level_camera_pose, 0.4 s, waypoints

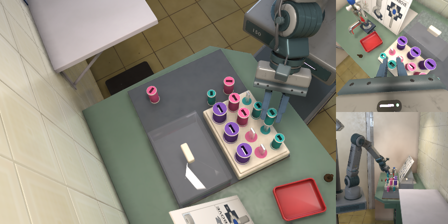R 149 712 298, -17 81 -56, -96 0 29, 23. Camera 874, -12 91 41, 99 13 0
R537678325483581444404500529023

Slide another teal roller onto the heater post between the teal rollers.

R537683324482581444404499529000
